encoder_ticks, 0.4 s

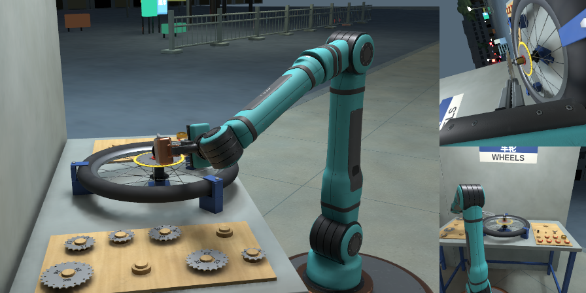R joints -26 -4 119 -71 100 28, 562 16 200, 16 -96 -22, -4 21 -98, 2. Camera 884 1357 601, -29 -92 -28, -95 30 0
1748,1998,3399,1236,3184,2367,2

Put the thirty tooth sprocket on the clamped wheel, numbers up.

1913,2061,3343,1182,3223,2362,0
